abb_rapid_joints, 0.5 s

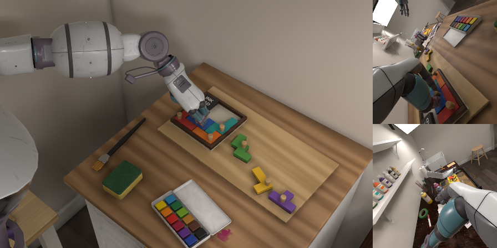R joints 22 9 32 140 -15 -97 87, 503 -559 282, 85 -11 -52, -23 -96 -17, 119, tips 21 -14 152, 30 130 154, 6 130 155. L joints 73 51 -76 88 109 -53 -85, 720 203 52, 32 -10 -94, 18 98 -4, 7, tips 21 -38 153, 24 -77 155, 9 -55 79. Torso joints 554. Base. Camera -23 -399 1082, 51 44 -74, 65 -76 -1
T_ROB_R: MoveAbsJ [21.7,8.7,32.0,140.1,-14.7,-96.6,87.1], vmax, fine, tool0;
T_ROB_R: g_MoveTo 119.0;
T_ROB_R: Set_thumb [21.3,-13.6,151.9];
T_ROB_R: Set_index [29.9,129.6,153.6];
T_ROB_R: Set_middle [5.7,130.2,154.5];
T_ROB_L: MoveAbsJ [73.5,50.9,-75.7,87.5,108.9,-52.9,-85.5], vmax, fine, tool0;
T_ROB_L: g_MoveTo 7.1;
T_ROB_L: Set_thumb [21.1,-38.3,152.8];
T_ROB_L: Set_index [23.7,-76.9,154.8];
T_ROB_L: Set_middle [9.0,-54.7,79.3];
Set_torso [553.6];
Set_base [0.0,0.0,0.0];

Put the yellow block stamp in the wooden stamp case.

T_ROB_L: MoveAbsJ [73.9,51.2,-75.5,88.0,108.8,-53.3,-84.9], vmax, fine, tool0;
T_ROB_L: g_MoveTo 11.3;
T_ROB_L: Set_thumb [21.1,-34.5,152.8];
T_ROB_L: Set_index [23.1,-80.7,154.8];
T_ROB_L: Set_middle [9.0,-53.4,89.0];
